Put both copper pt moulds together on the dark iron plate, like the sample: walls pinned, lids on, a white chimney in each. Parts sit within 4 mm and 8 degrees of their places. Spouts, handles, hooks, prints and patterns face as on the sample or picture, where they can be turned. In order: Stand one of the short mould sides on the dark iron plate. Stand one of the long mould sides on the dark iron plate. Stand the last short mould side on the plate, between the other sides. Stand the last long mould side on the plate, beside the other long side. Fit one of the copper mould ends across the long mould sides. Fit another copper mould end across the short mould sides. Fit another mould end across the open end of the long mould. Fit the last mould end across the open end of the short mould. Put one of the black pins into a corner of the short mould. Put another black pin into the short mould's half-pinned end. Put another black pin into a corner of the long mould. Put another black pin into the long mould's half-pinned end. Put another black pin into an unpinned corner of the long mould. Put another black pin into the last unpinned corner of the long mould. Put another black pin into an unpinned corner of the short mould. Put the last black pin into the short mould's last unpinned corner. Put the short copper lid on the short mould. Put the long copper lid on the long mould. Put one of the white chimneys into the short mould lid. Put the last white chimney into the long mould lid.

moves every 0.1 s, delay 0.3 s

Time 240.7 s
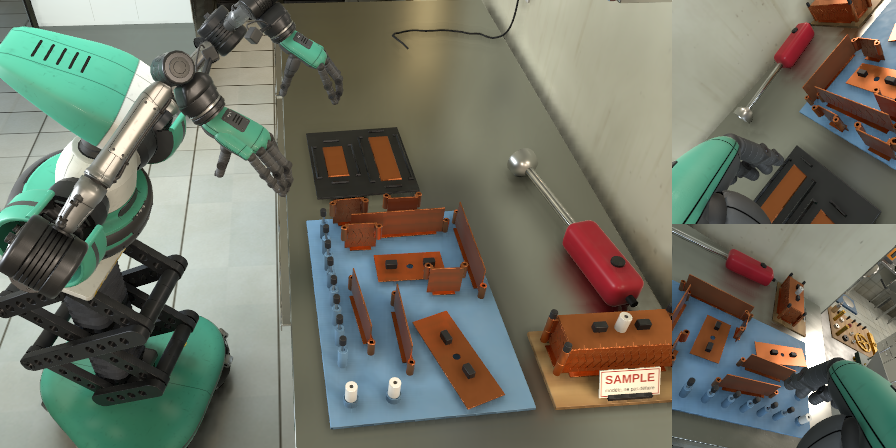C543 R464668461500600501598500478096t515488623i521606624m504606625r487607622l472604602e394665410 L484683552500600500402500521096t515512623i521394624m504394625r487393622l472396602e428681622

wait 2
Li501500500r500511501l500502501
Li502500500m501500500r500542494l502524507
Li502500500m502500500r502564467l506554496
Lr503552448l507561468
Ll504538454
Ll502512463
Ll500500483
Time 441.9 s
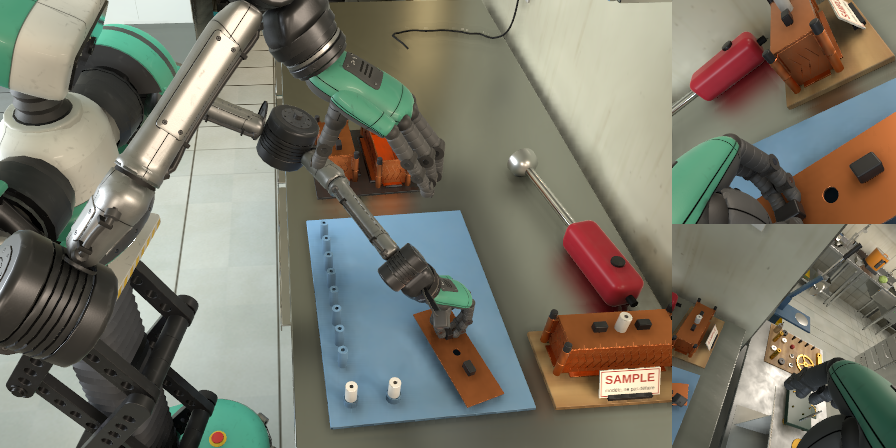C543 R508603385500600500598500482096t515488623i521606624m504606625r487607622l472604602e435604339 L551731433500600499408500461009t515464624i524441625m507441625r490460559l479460553e477668492

L492476550499503499500
L490480561498503499500
L490484567498503499500r500498499e480489564
L490487568499503500500e474487561
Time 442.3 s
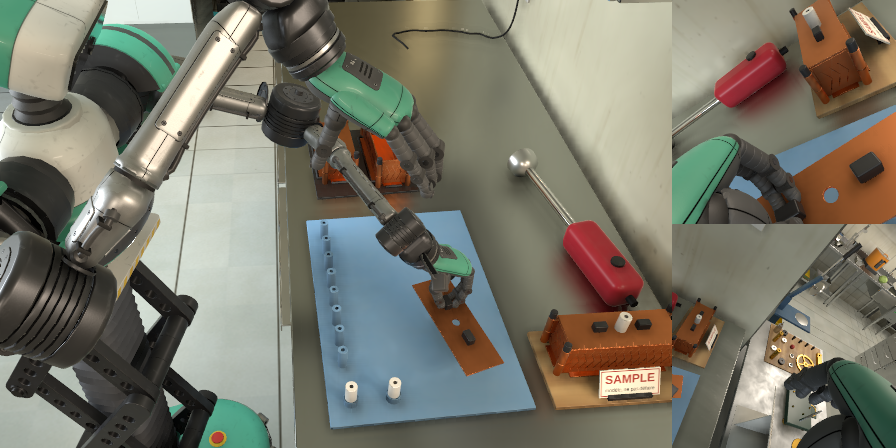C543 R508603384500600501598500482096t515488623i521606624m504606625r487607622l472604602e435604339 L549719446501600498407500463009t515464624i524441625m507441625r490458556l478459551e476663508

L489490568499503500500e469486557
L489492567498503499500e465486552
L489493567498503499500e462485547
L489493567499503499500e460485541
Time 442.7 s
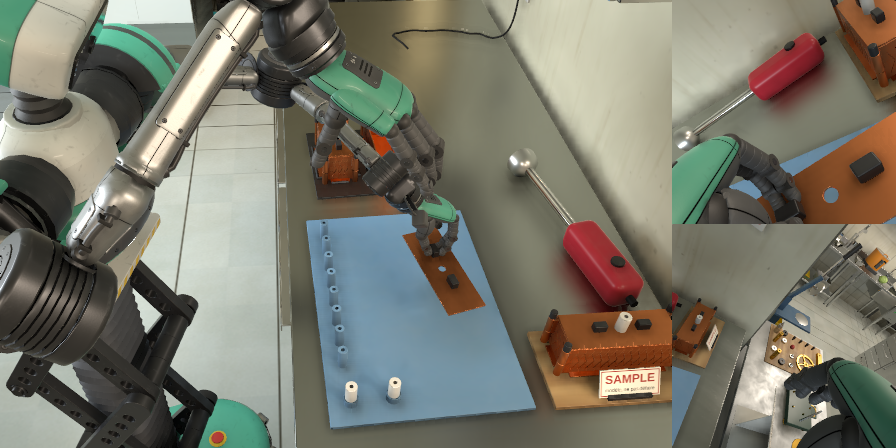C543 R508603385500600500598500482096t515488623i521606624m504606625r487607622l472604602e435604339 L545714474502600497406501467009t515464624i524441625m507441625r490457556l478458551e466658534

L490493567499504499500e459483536
L490494567498504500500e460481530
L490494567498503500500
L490494568498503499500
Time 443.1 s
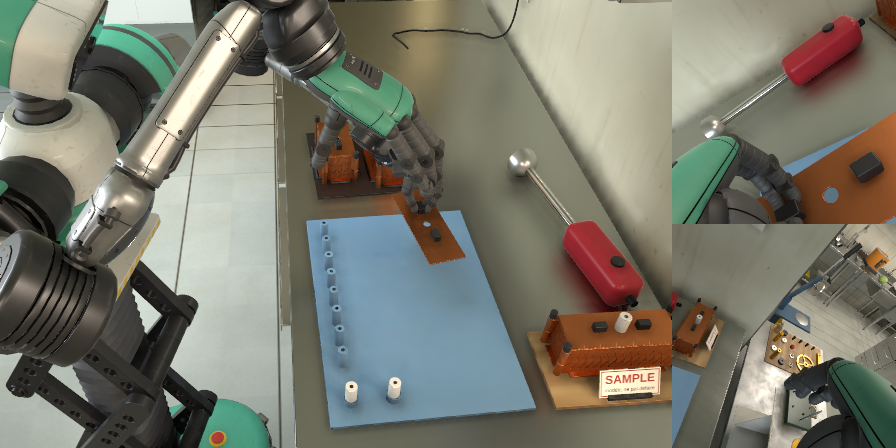C543 R508603385500600501598500482096t515488623i521606624m504606625r487607622l472604602e435604339 L541711502504600495404502472009t515464624i524441625m507441625r490457556l478458551e450651552

L489495568498503499500
L489495567498503499500
L490495567499503499500
L490496567499503499500
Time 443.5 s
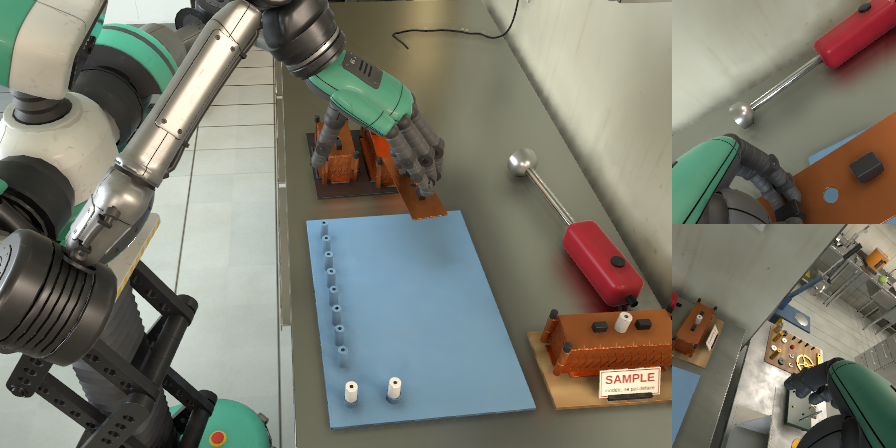C543 R508603385500600500598500482096t515488623i521606624m504606625r487607622l472604602e435604339 L537710531504600492403502477009t515464624i524441625m507441625r490457556l478458551e434644561

L490497567498503499500
L489499567498503499500
L490501564499503499500
L491504559499503499500
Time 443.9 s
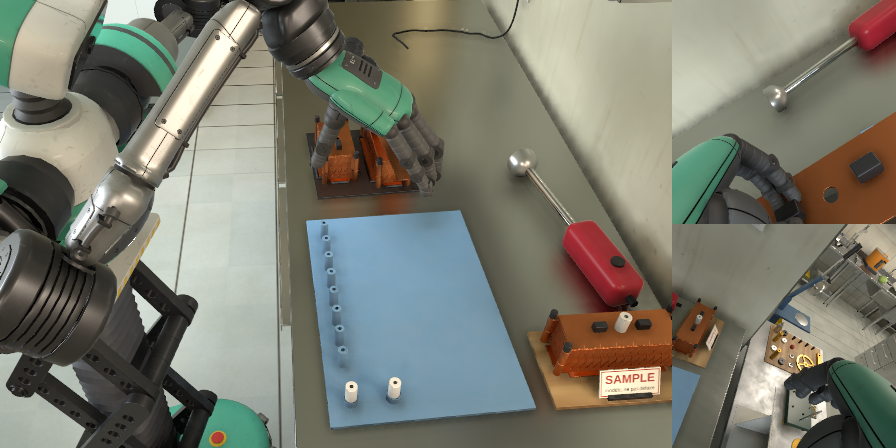C543 R508603385500600500598500482096t515488623i521606624m504606625r487607622l472604602e435604339 L533708559505599489402503481009t515464624i524441625m507441625r490457556l478458551e425639564

L493507547499502499500
L495510533499502499500
L497512517
L498511505
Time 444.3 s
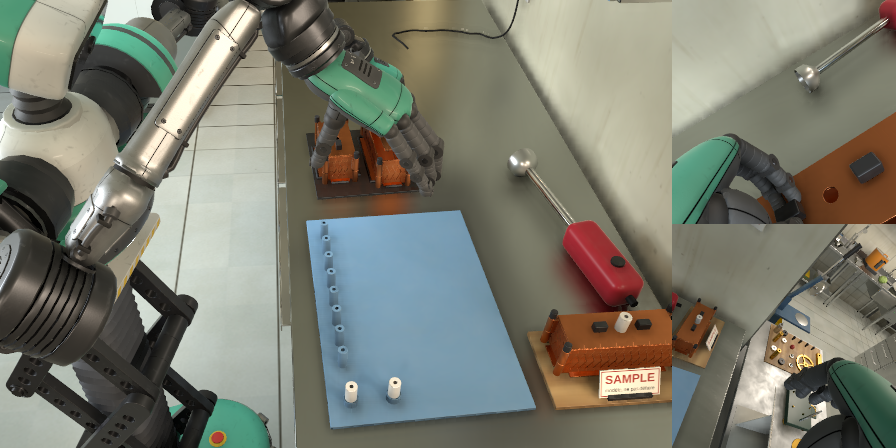C543 R508603385500600500598500482096t515488623i521606624m504606625r487607622l472604602e435604339 L530710584506599487401504484009t515464624i524441625m507441625r490457556l478458551e426640564

L499506500
hold
hold
hold
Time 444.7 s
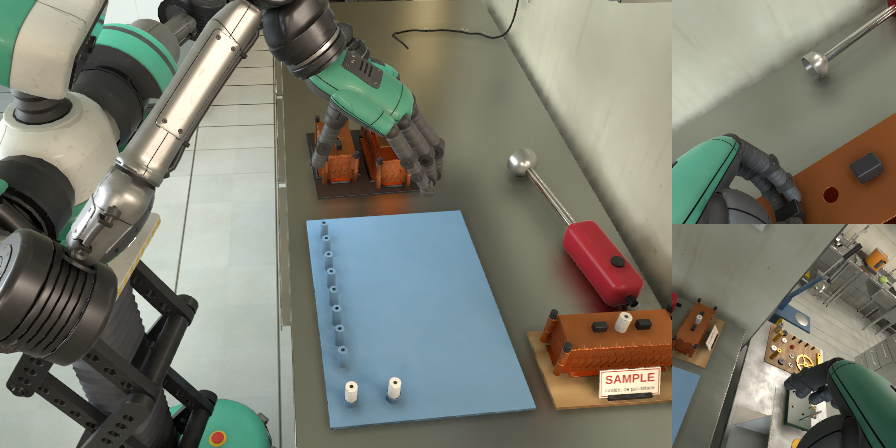C543 R508603385500600500598500482096t515488623i521606624m504606625r487607622l472604602e435604339 L529715588506599487401504486009t515464624i524441625m507441625r490457556l478458551e428642563

hold
L500501499501501500500
L500504499502501501500
L500506498
L500507499501501500500
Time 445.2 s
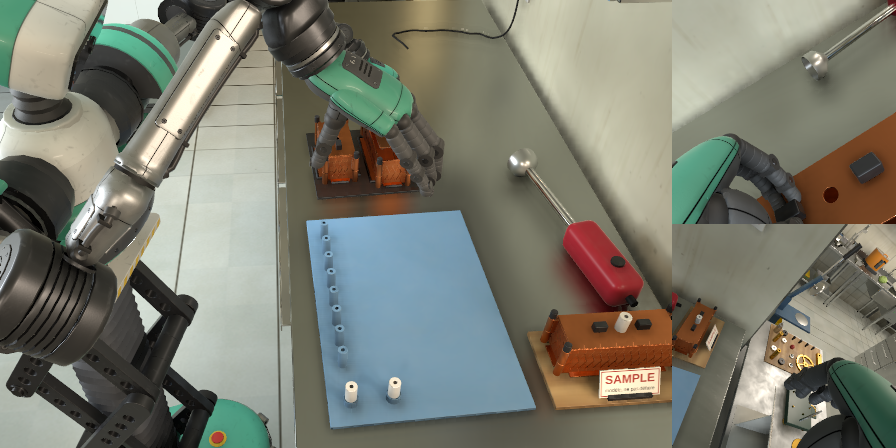C543 R508603385500600500598500482096t515488623i521606624m504606625r487607622l472604602e435604339 L529715588506599487401504486009t515464624i524441625m507441625r490457556l478458551e428642563

L499508499
L499509499500500500500
L500508500
L500507500
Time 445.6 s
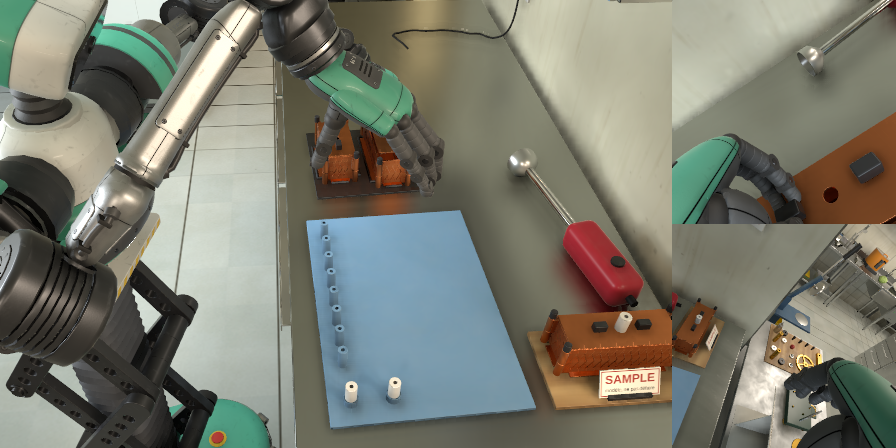C543 R508603385500600500598500482096t515488623i521606624m504606625r487607622l472604602e435604339 L529719588505599489401504487009t515464624i524441625m507441625r490457556l478458551e429643563

L500505500
L500504499
hold
L499500500
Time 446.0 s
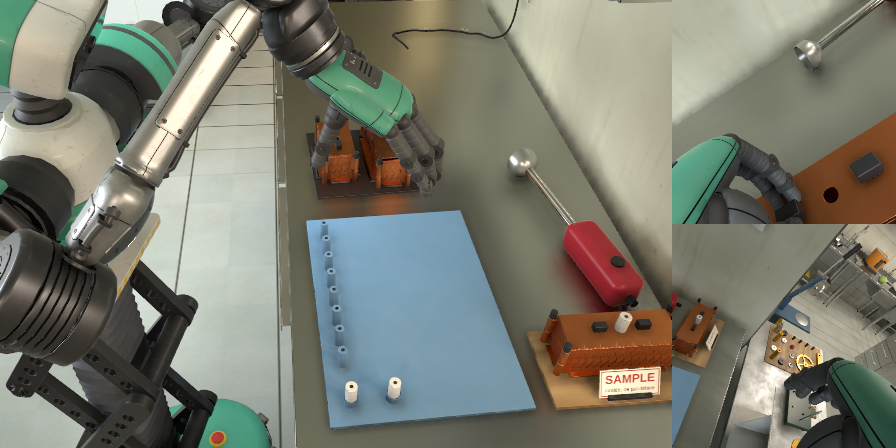C543 R508603385500600500598500482096t515488623i521606624m504606625r487607622l472604602e435604339 L529722588505599489401504487009t515464624i524441625m507441625r490457556l478458551e430644562

hold
hold
L500500500t502483494i498509497m499508497
Lt501494498i499503499m500503499
